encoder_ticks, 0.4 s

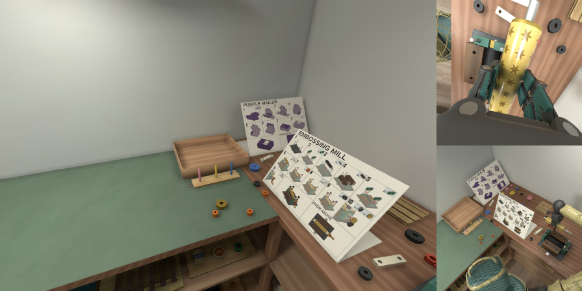R joints 138 59 51 112 112 85 -9, 655 -342 218, 1 0 -100, 80 -60 1, 45. Torso joints 594. Base. Camera 127 49 598, 74 48 -47, 55 -84 0
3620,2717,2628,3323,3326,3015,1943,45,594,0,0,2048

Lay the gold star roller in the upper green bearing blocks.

3658,2808,2596,3447,3288,3026,1992,33,594,0,0,2048
